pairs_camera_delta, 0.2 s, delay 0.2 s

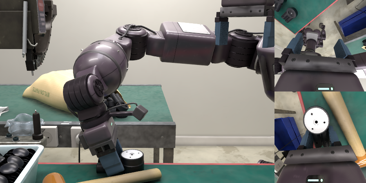R -50 160 640, 37 90 21, -1 23 -97, 46. L 231 -110 610, 0 97 23, -70 -16 69, 94. Camera 323, 0 -97 -23

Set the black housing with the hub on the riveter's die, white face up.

R: position x=+0 y=-33 z=-8 rotation rx=-0.1 ry=+0.0 rz=+0.0 grip=-10 | L: position x=+0 y=+0 z=+0
